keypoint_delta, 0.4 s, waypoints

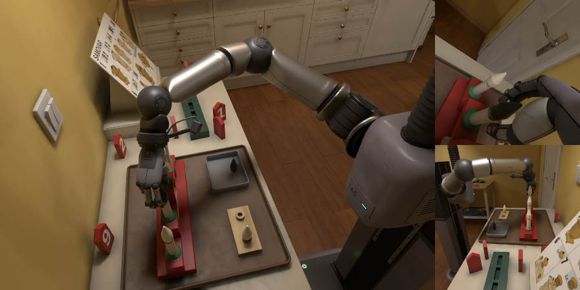R -153 488 368, 0 100 2, -20 2 -98, 29, tips 13 19 104, 20 61 106, 5 60 105, -8 35 49. Base. Camera 666, -4 68 73, 100 6 0

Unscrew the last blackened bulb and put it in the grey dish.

R503497498541502467460500526t500500500i501500499m500501500r500498506 B500500500
